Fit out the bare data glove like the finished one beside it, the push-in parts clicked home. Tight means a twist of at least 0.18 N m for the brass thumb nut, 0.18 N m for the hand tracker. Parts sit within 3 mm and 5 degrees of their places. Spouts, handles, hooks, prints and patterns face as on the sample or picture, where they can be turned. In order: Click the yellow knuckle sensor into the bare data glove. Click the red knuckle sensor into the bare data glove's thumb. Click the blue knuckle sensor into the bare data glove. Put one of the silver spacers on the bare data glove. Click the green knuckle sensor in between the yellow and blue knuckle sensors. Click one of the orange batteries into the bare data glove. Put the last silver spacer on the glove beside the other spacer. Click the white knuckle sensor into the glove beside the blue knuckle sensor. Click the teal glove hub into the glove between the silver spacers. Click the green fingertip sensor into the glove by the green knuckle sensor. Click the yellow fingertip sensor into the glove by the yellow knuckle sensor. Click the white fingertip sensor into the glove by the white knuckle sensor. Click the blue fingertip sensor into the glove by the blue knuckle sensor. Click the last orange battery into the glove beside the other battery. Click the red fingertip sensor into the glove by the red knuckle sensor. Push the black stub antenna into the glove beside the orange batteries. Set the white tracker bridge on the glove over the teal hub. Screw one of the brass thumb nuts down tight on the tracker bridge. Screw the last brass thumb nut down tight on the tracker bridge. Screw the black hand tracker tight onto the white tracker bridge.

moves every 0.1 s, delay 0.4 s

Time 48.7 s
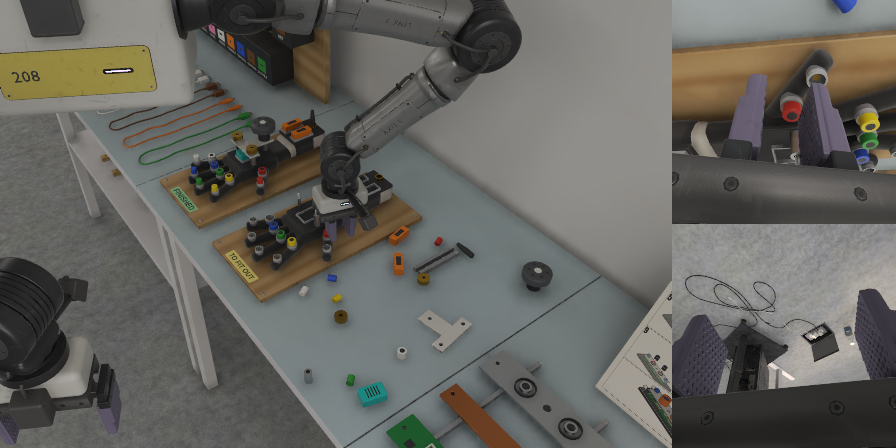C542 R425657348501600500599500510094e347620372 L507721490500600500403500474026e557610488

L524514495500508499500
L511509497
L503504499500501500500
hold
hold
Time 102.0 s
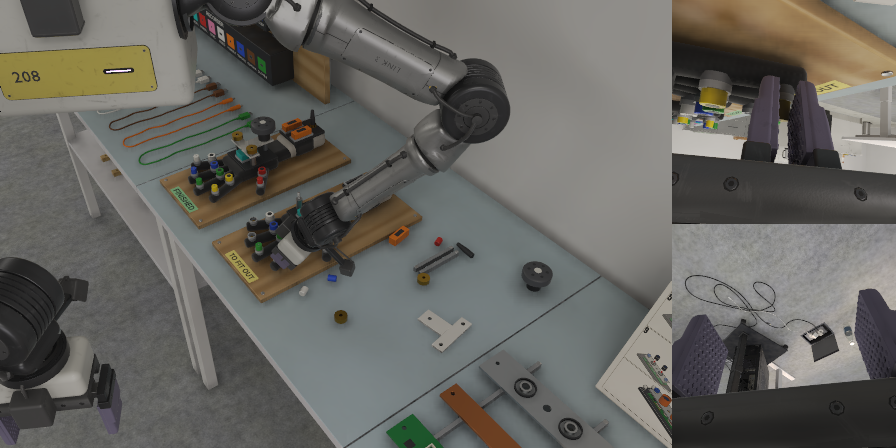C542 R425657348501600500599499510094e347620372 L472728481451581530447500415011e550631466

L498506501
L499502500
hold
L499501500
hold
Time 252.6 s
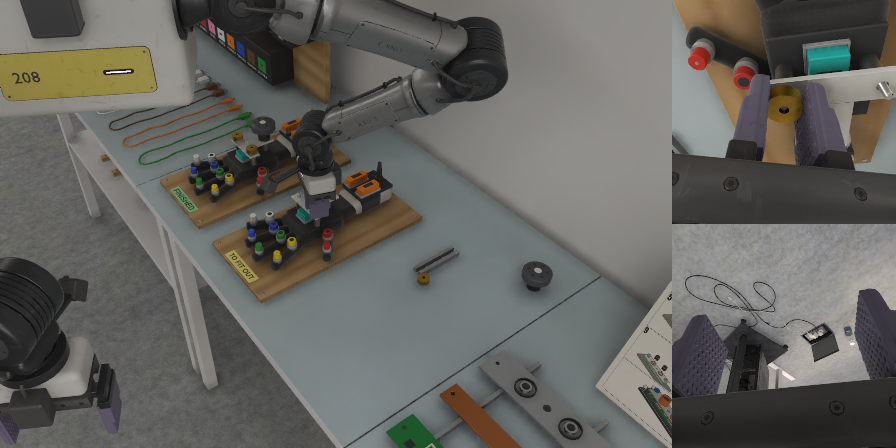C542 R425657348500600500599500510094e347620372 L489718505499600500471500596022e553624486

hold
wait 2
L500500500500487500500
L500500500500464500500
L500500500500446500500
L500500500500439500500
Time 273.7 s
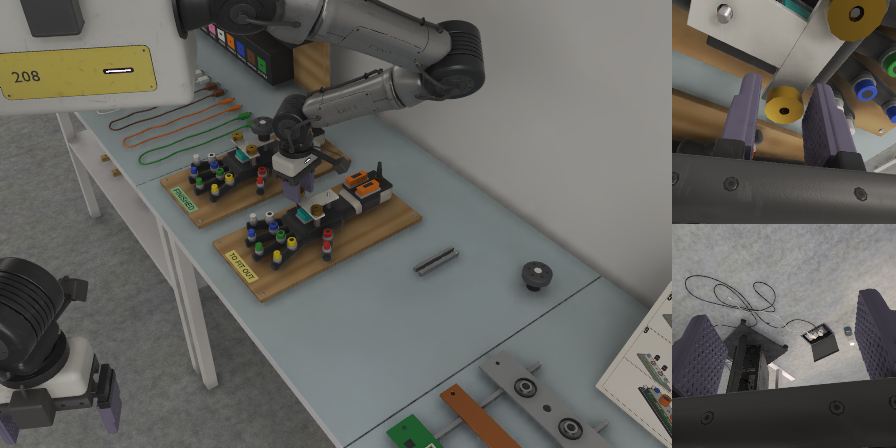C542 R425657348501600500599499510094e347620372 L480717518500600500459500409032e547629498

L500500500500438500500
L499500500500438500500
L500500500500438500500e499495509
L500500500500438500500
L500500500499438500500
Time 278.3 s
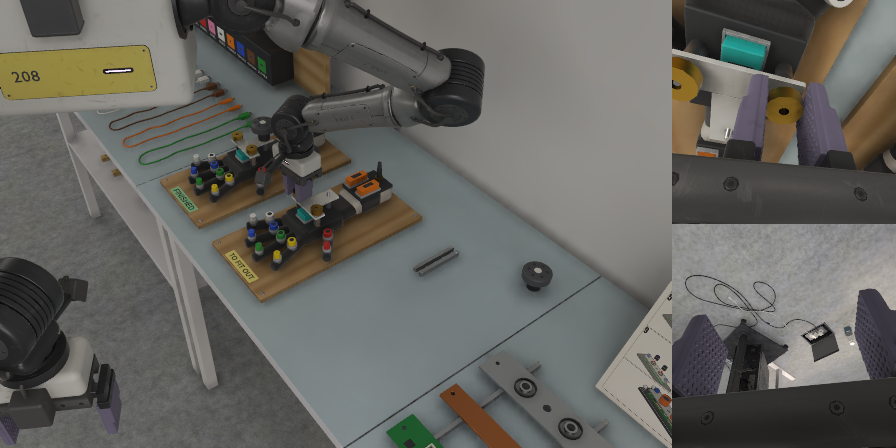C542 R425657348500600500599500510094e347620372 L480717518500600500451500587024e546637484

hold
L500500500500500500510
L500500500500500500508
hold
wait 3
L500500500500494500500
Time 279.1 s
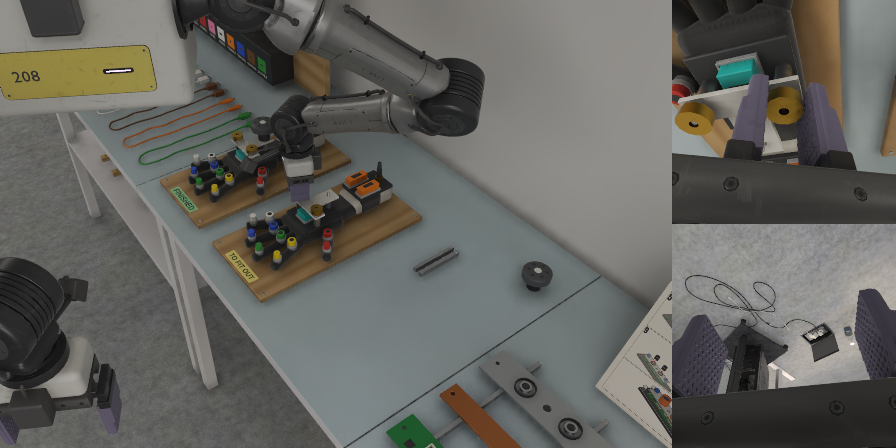C542 R425657348500600500599500510094e347620372 L480717518500600500481500598024e546639482

L500500500500473500500e501497505
L500500500500451500500
L500500500500440500500
L500500500500439500500
L500500500500438500500
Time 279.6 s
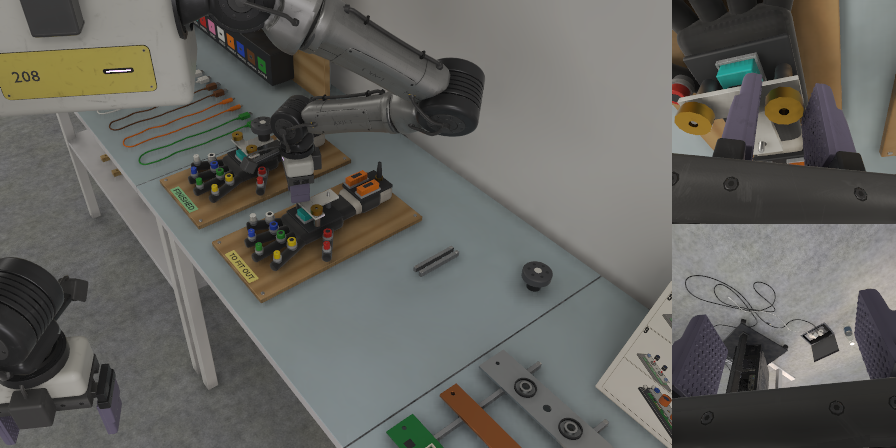C542 R425657348500600500599500510094e347620372 L480717518500600500475500597032e546638483

L500500500499438500500
L500499500499438500500e501494511
L500499500500438500500
L500500500500438500500
L500500500500438500500
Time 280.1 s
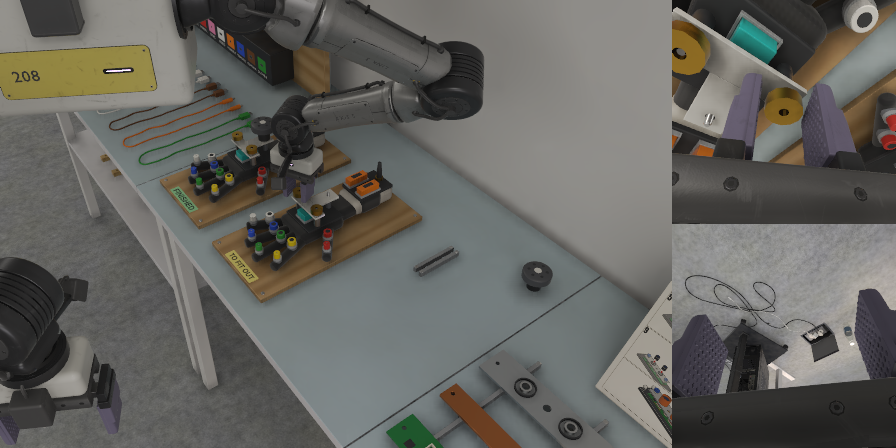C542 R425657348501600500599499510094e347620372 L480717518500600501404500527032e547634491

L500500500500438500500
L500500500500438500500
L500500500500438500500
L500500500500438500500e500495509
L500500500500439500500
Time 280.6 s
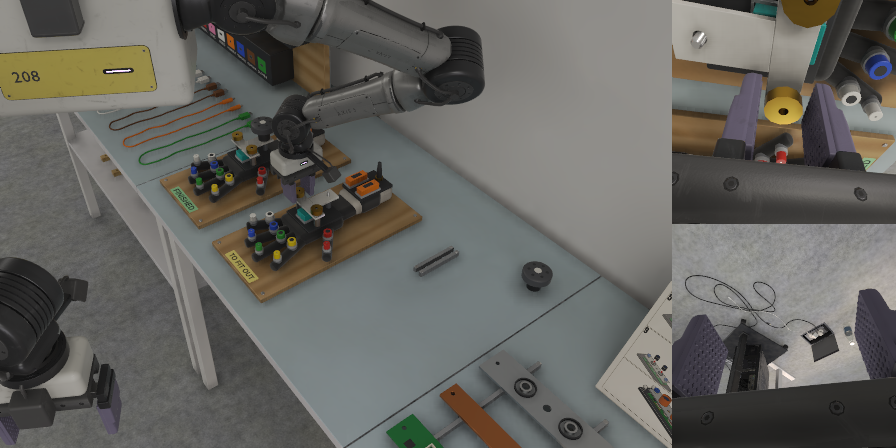C542 R425657348501600500599499510094e347620372 L480717518500600500424500435032e547631496

L500500500500439500500
L500500500500438500500
L500500500500438500500
L500500500499438500500e499495509
L500500500500438500500
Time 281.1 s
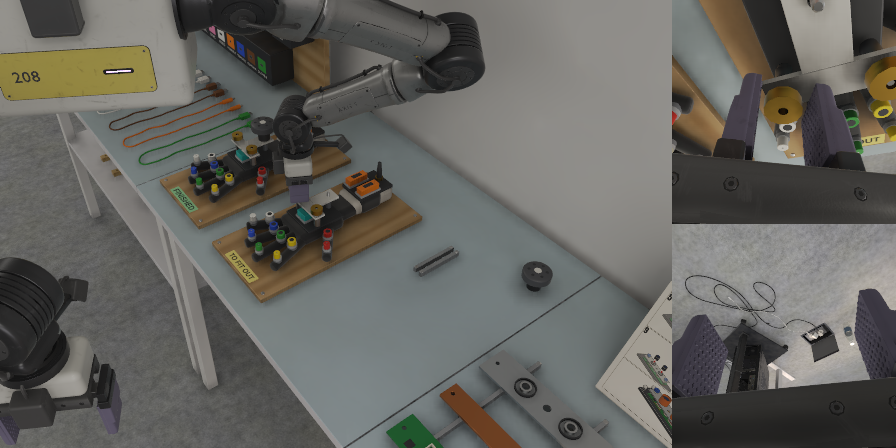C542 R425657348501600500599499510094e347620372 L480717518500600500533500406032e547627502

L500500500500438500500
L500499501500438500500
L500500501500438500500
L500500500500443500500
L500500499500464500500
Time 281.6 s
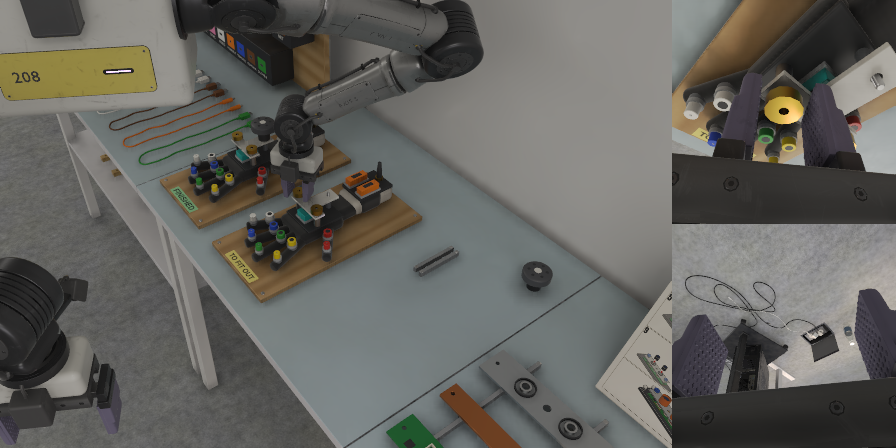C542 R425657348501600500599499510094e347620372 L480717518500600500599500486032e546624508

hold
hold
hold
L500500500500500500468
Le501502496
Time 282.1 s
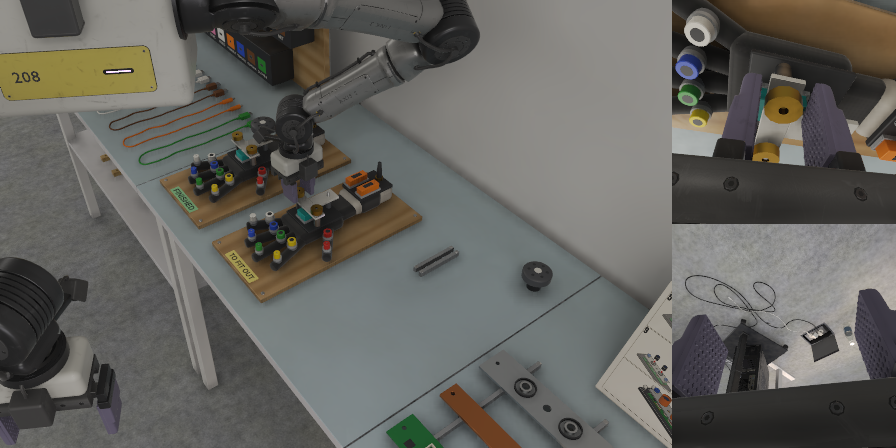C542 R425657348501600500599499510094e347620372 L480717518500600500575500566032e545622513

hold
L500500500
hold
hold
L499500500500506500500
L499500500500527500500
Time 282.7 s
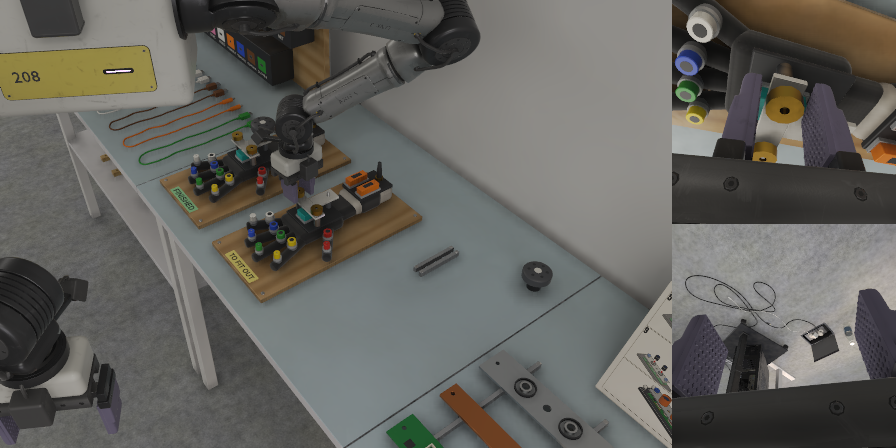C542 R425657348500600500599500510094e347620372 L480717518500600500575500566030e545622512

L499500500500548500500
L499500500500560500500
L500500500500562500500
L500500500500562500500
L500500501500562500500
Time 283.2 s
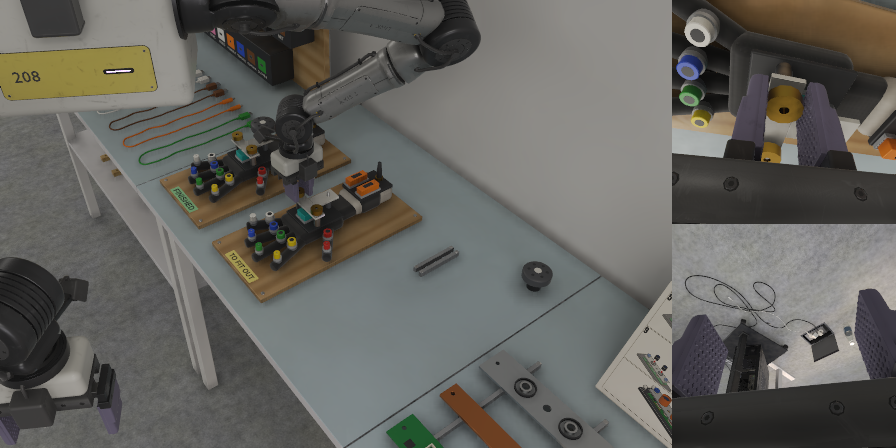C542 R425657348501600500599499510094e347620372 L480717518500600500589500546024e546623510

L500500501500562500500e502507487
L500500500500562500500
L500500500500562500500
L500500500500562500500
L500500500500562500500
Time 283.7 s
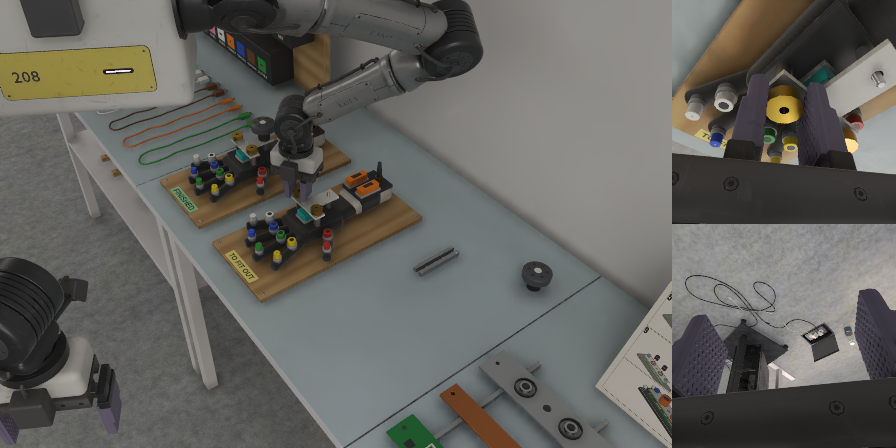C542 R425657348500600500599500510094e347620372 L480717518500600500582500443024e547626505

L501500500500562500500
L501500500500562500500e501507487
L501500500500562500500
L500500500500562500500
L500500499500562500500
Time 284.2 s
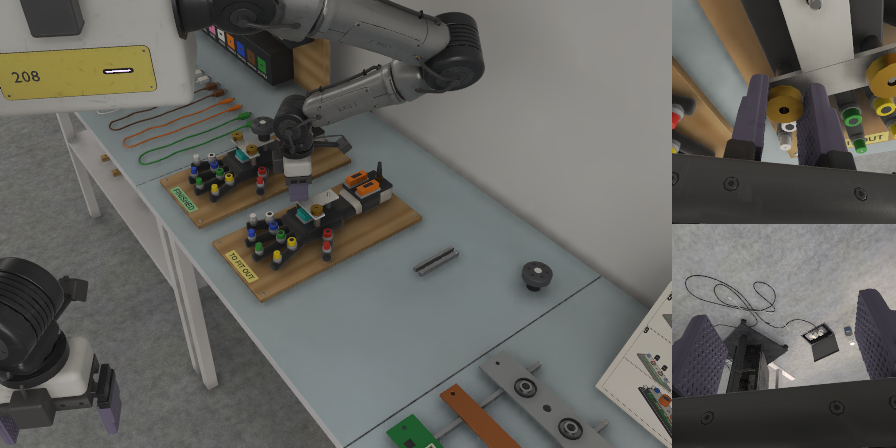C542 R425657348500600500599500510094e347620372 L480717518500600500488500401024e547629499

L500500499500562500500
L500500499500562500500e499508486
L500500499500562500500
L500500499500562500500
L500500499500562500500
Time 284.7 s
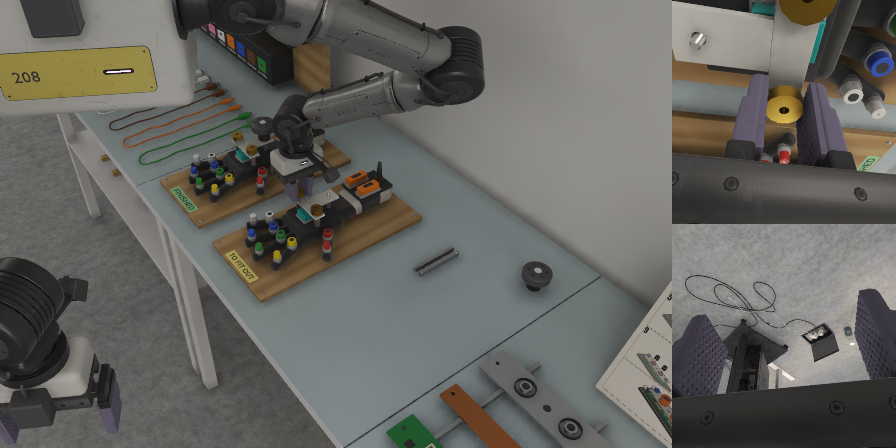C542 R425657348500600500599500510094e347620372 L480717518500600500406500465024e547632493

L500500499500562500500e497510483
L499500499500562500500
L499500499500556500500
L499500499500535500500
L499500499500514500500
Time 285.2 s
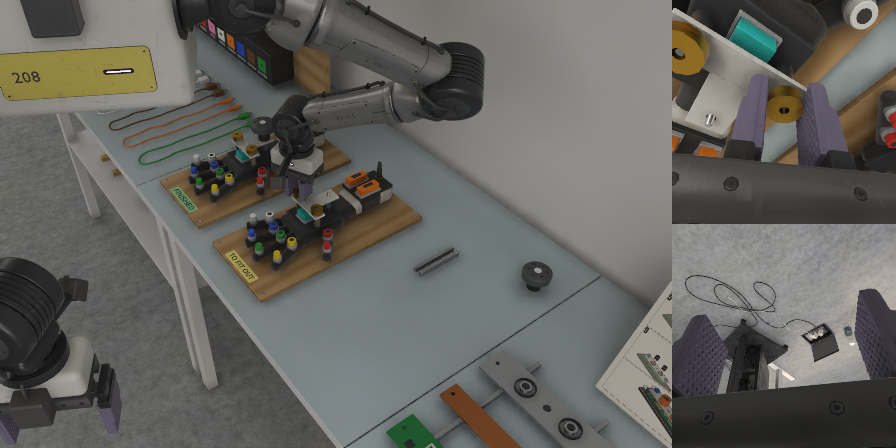C542 R425657348500600500599500510094e347620372 L480717518500600500426500567024e547637486

hold
hold
L499500500500499500510
L499500500500499500508
hold
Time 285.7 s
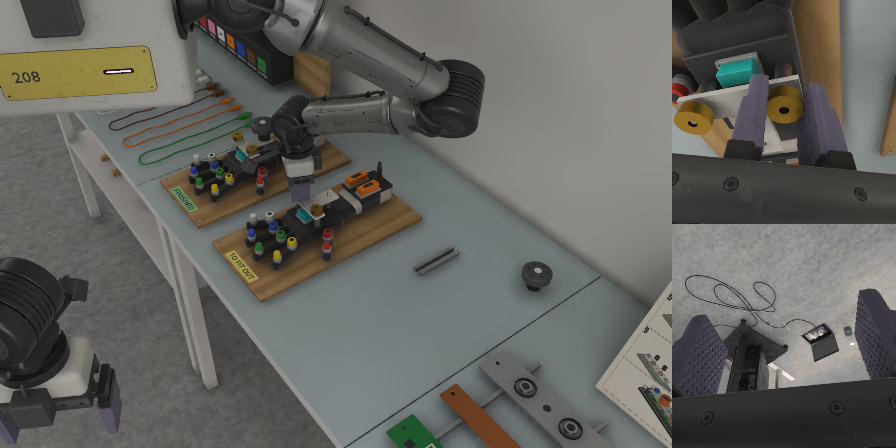C542 R425657348500600500599500510094e347620372 L480718518500600500481500598024e545639481

hold
L500500500500495500500
L500500500500474500500
L500500500500452500500
L501500501500440500500
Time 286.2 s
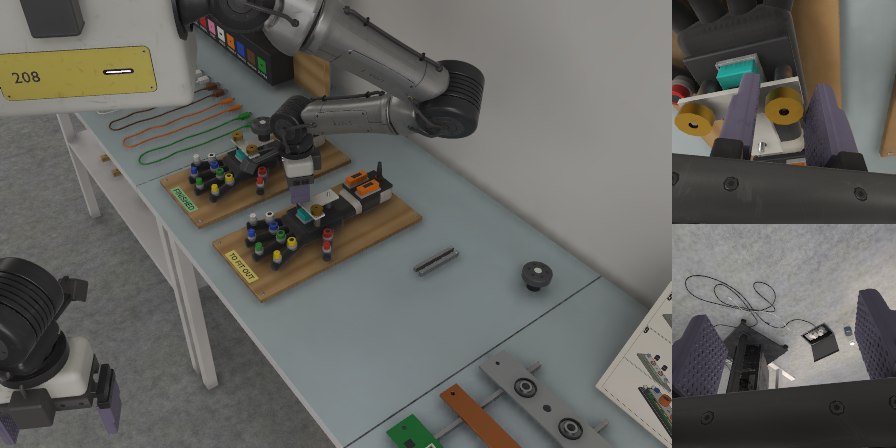C542 R425657348500600500599500510094e347620372 L480718518500600500480500598034e545639482

L501500500499438500500
L500500500499438500500e502492513
L500500500500438500500
L500500500500438500500
L500500500500438500500
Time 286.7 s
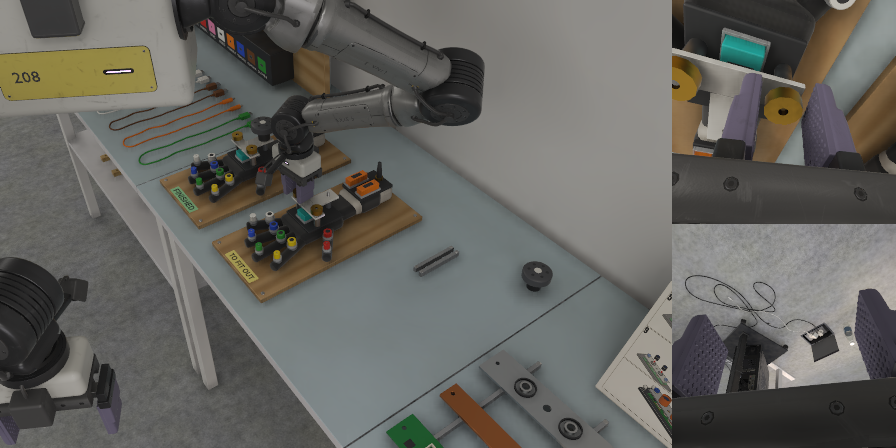C542 R425657348501600500599499510094e347620372 L480718518500600500418500557032e547635488

L500500500500438500500
L500500500500438500500
L500500500500438500500e500495509
L500500500499438500500
L500500500499438500500
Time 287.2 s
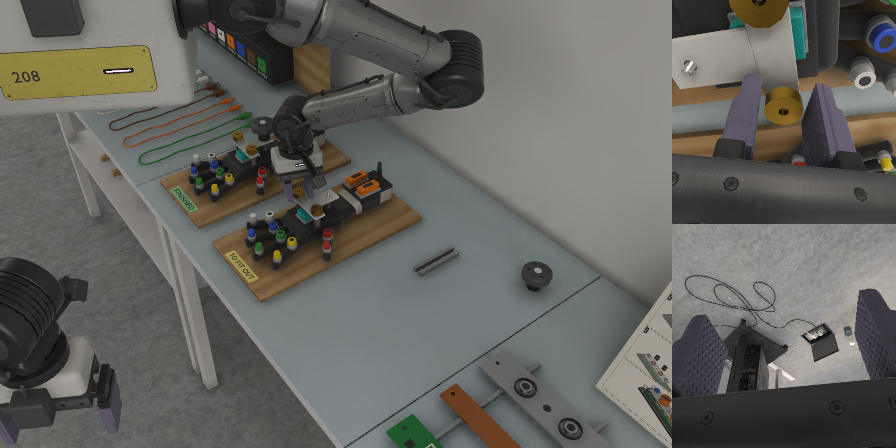C542 R425657348501600500599499510094e347620372 L480718518500600500407500463032e547632493

L500499501500438500500
L500500501500438500500
L500500499500438500500
L500500500500438500500e499496508
L500500500500438500500
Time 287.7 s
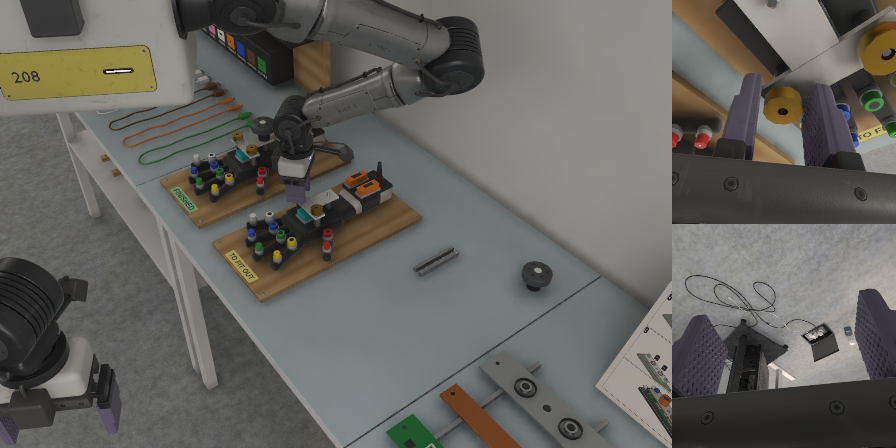C542 R425657348501600500599499510094e347620372 L480718518500600500501500400032e547629500

L500500500500438500500
L500500500500438501500
L500500500500438500500
L500500500500438500500
L499500500499438500500e497495511
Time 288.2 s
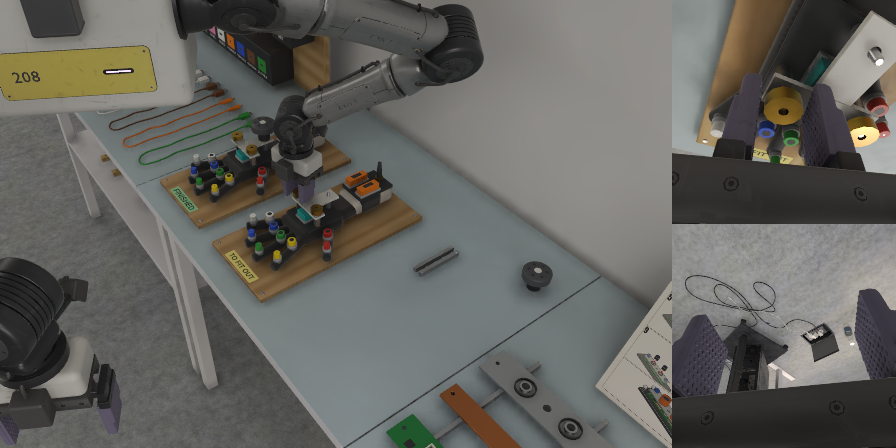C542 R425657348501600500599500510094e347620372 L480718518500600500589500455032e546626506

L500500500499444500500
L500500500500465500500
hold
L500500500500498500500
hold
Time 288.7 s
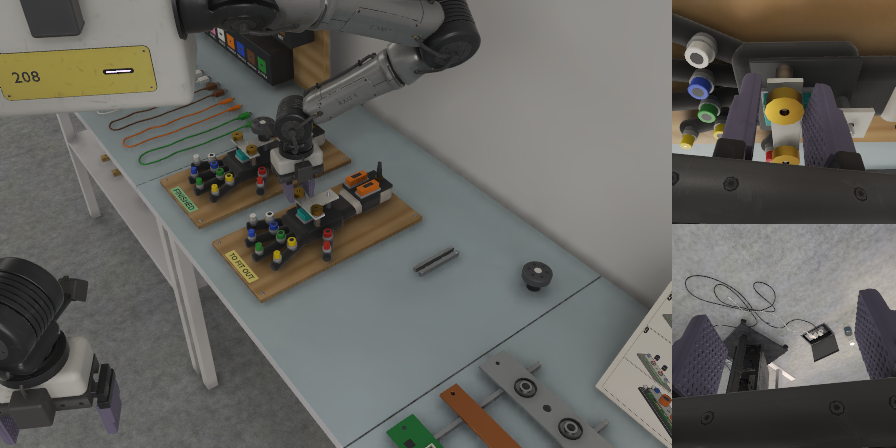C542 R425657348501600500599499510094e347620372 L480718518500600500583500556032e545623512

hold
L500500500500500500468
hold
hold
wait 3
L500500500500506500500
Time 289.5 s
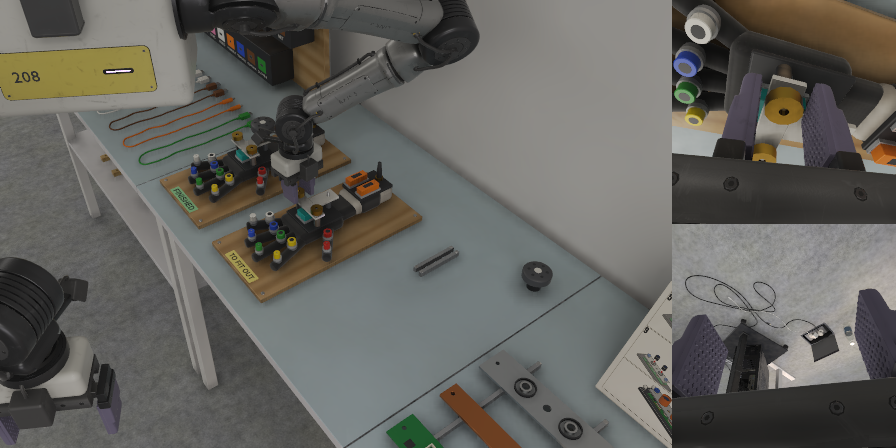C542 R425657348500600500599500510094e347620372 L480718518500600500575500566031e545622512

L500500500500527500500
L500500500500548500500
L500500500500559500500
L500500500500562500500
L500500500500563500500e503507486
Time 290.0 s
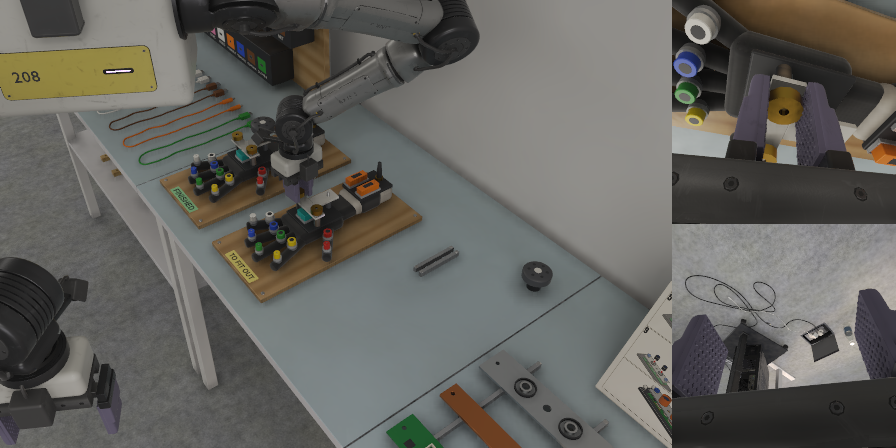C542 R425657348500600500599500510094e347620372 L480718518500600500579500561022e545623512

L500500500500562500500
L500500500500562500500
L500500500500562500500
L500500500500562500500
L500500500500562500500
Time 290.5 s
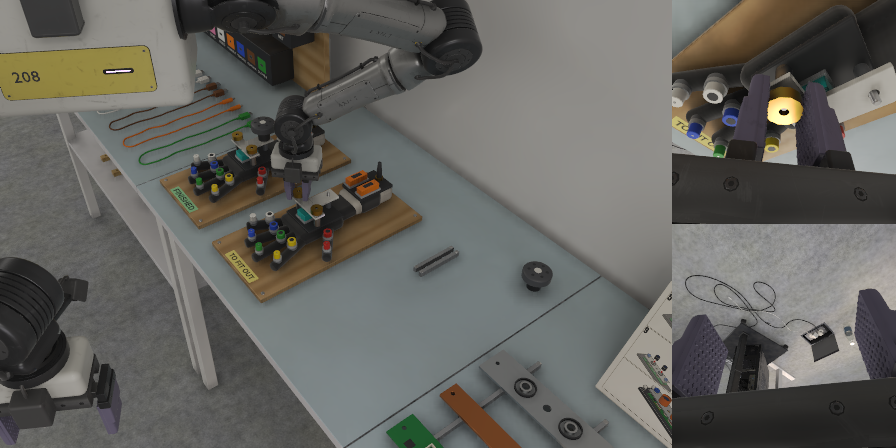C542 R425657348500600500599500510094e347620372 L480718518500600500593500462022e546626505

L500500500500562500500e501507487
L500500500500562500500
L500500500500562500500
L500500500500562500500
L500500500500562500500
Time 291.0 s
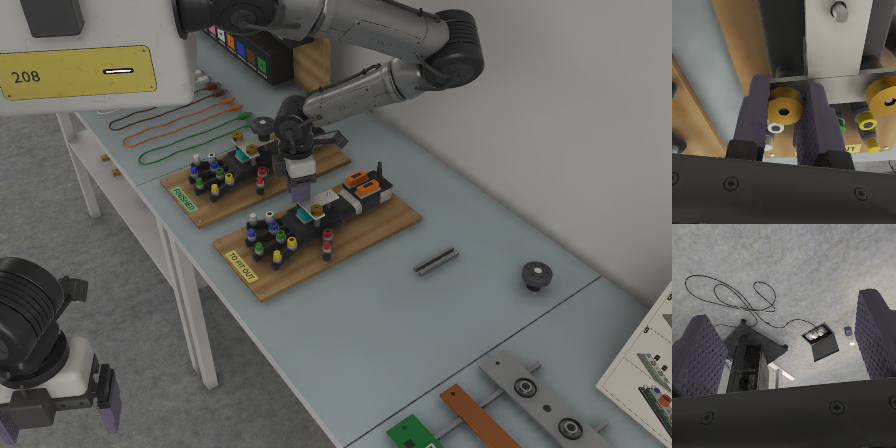C542 R425657348500600500599500510094e347620372 L480718518500600500510500400022e547629500

L500500500500562500500e500508487
L500500500500562500500
L500500500500562500500
L500500500500562500500
L500500500500562500500
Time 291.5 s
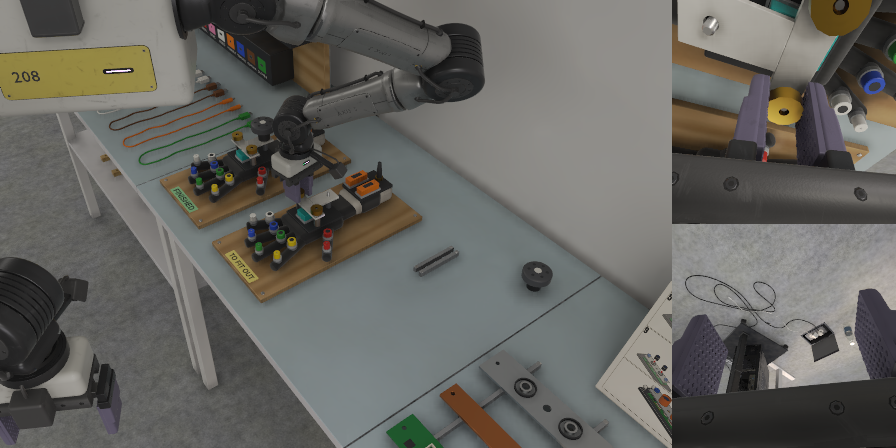C542 R425657348500600500599500510094e347620372 L480718518500600500416500446022e547632494

L500500500500562500500e498509484
L500500500500562500500
L500500500500562500500
L500500500500556500500
L500500500500535500500
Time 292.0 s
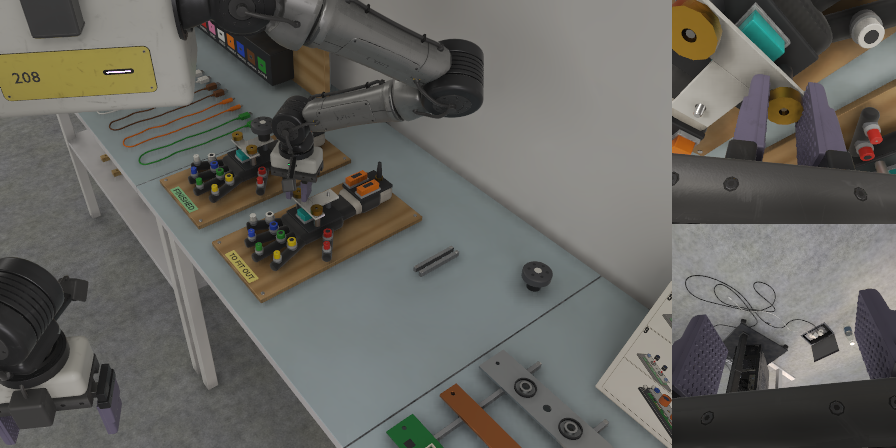C542 R425657348500600500599500510094e347620372 L480718518500600500413500549022e547636488

L500500500500514500500
hold
hold
L500500500500500500510
hold
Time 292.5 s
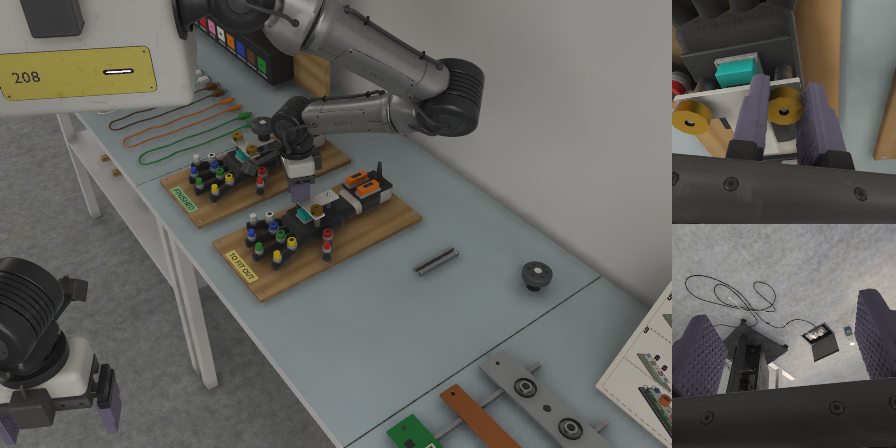C542 R425657348500600500599500510094e347620372 L480718518500600500479500598022e545639482

hold
hold
hold
hold
L500500500500494500500
L500500500500473500500
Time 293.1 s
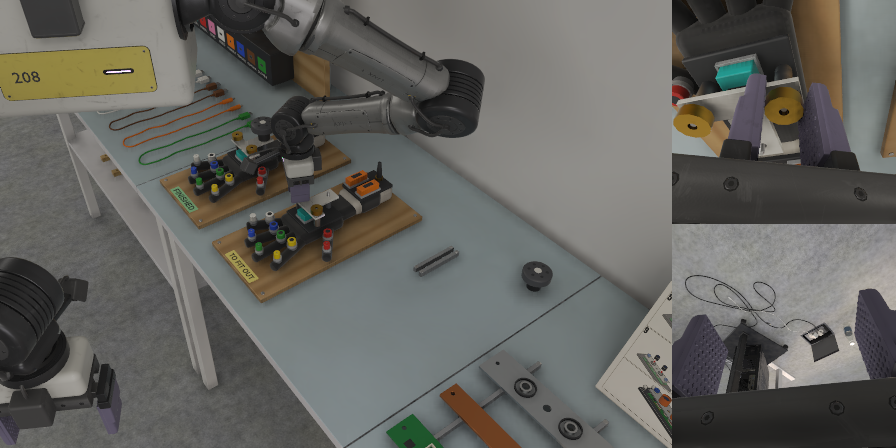C542 R425657348500600500599500510094e347620372 L480718518500600500481500598031e545639482

L500500500500452500500e502493511
L500499500500440500500
L500500500500438500500
L500500500500438500500
L500500500499438500500
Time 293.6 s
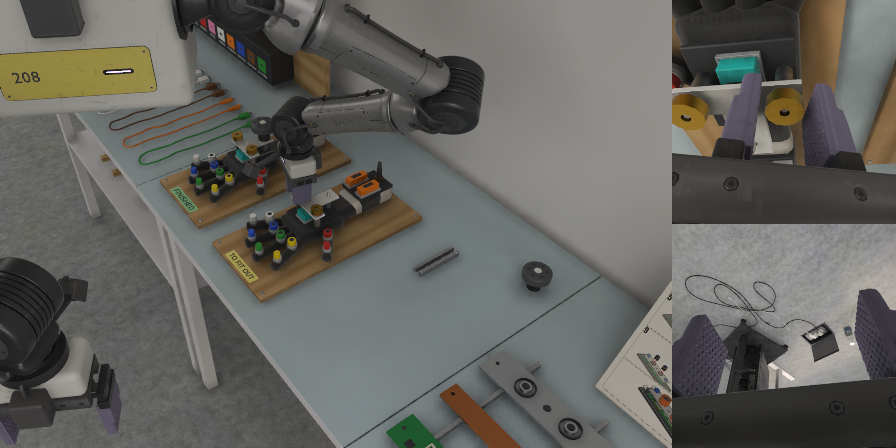C542 R425657348501600500599499510094e347620372 L480718518500600500449500586032e546638485

L500499500499438500500
L500500500500438500500e501494510
L500500500500438500500
L500500499500438500500
L500500500500438500500
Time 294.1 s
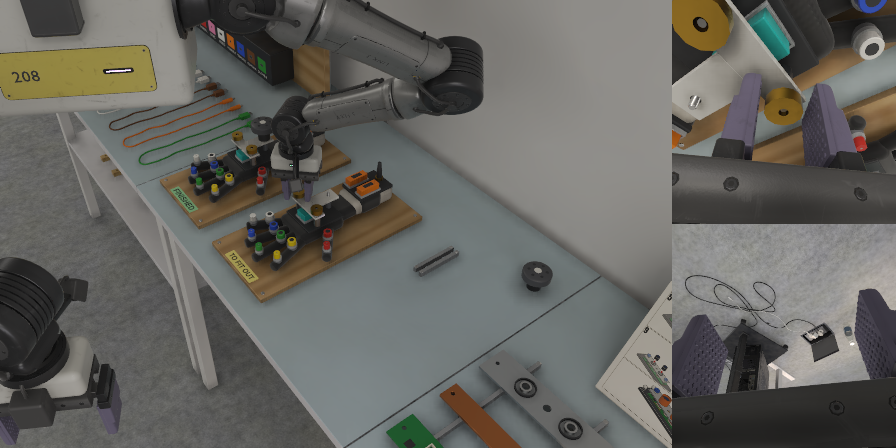C542 R425657348500600500599500510094e347620372 L480718518500600500400500494032e547633492

L500500501500438500500
L500500500500439500500
L500500500500439500500e500495509
L500500500500438500500
L500500500500438500500
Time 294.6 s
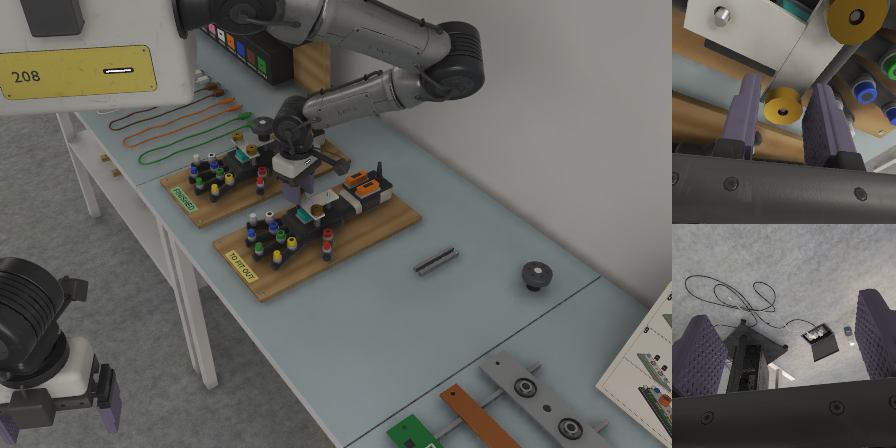C542 R425657348501600500599499510094e347620372 L480718518500600500459500409032e547630498

L500499500500438500500
L500500500500438500500
L500500500500438500500e498496509
L500500500500438500500
L500500499499438500500
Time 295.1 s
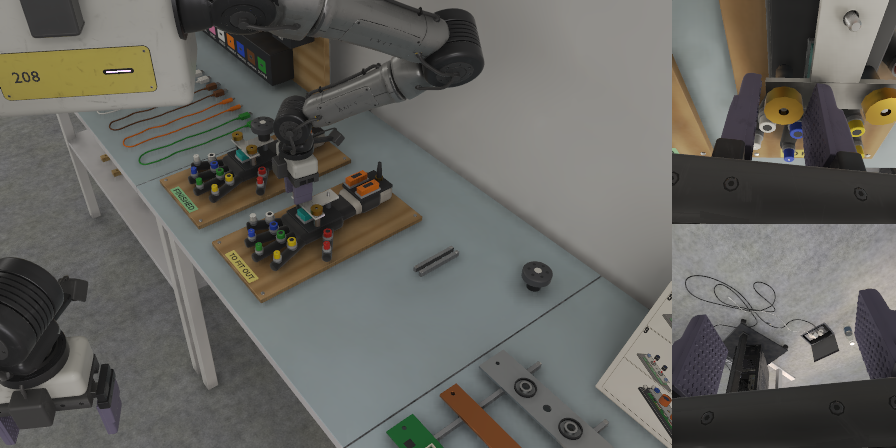C542 R425657348501600500599499510094e347620372 L480718518500600500553500415032e547628502

L500500500500438500500
L500500501500438500500
L500500500500444500500
L500500500500465500500e498497506
L499500500500486500500
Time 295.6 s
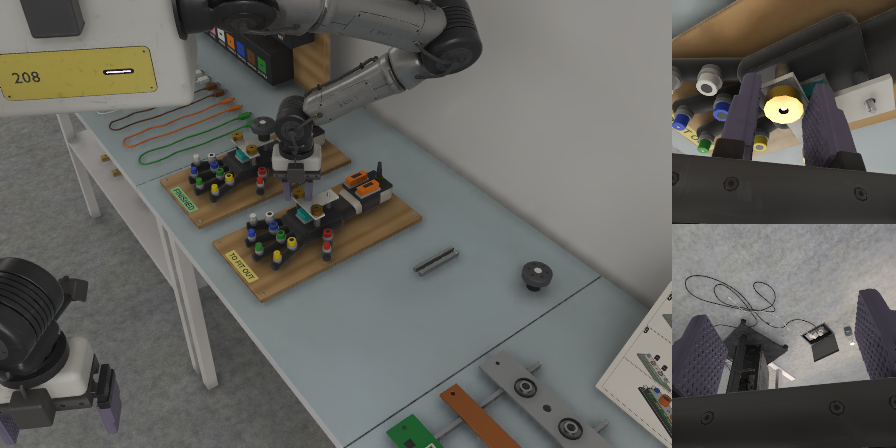C542 R425657348501600500599499510094e347620372 L480718518500600500598500519032e546624510

hold
hold
L500500500500501500467
hold
L500500500500500500500
